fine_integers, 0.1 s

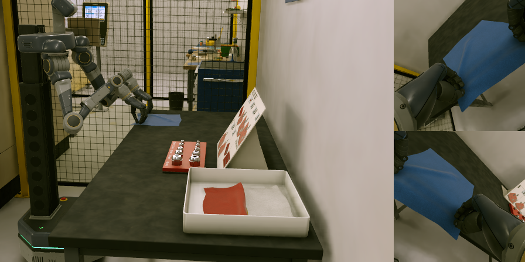R 466 -120 15, 1 0 -100, 100 5 1, 3, tips 15 38 124, 21 55 125, 4 57 125, -13 57 121, -27 59 110. L 467 81 15, 2 0 -100, -100 9 -2, 3, tips 15 -38 124, 21 -56 125, 4 -56 125, -12 -57 122, -27 -59 109. Base. Camera 816 -2194 554, -2 96 -27, 100 3 2
46601,-12029,1514,21566,22687,94,286,1492,3814,12405,2079,5522,12494,425,5679,12534,-1279,5707,12116,-2723,5885,10968,46655,8055,1493,-21155,23094,-229,318,1457,-3805,12402,2105,-5635,12527,401,-5610,12499,-1233,-5695,12182,-2744,-5861,10923,0,0,0

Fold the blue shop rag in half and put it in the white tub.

46037,-11975,1155,21585,22712,52,634,1487,3445,12513,2073,5571,12500,352,5629,12517,-1277,5713,12114,-2729,5888,10967,46442,8036,1142,-21203,23135,-128,696,1363,-3302,12503,2051,-5624,12524,411,-5390,12414,-1232,-5720,12190,-2704,-5849,10916,7,-6,1
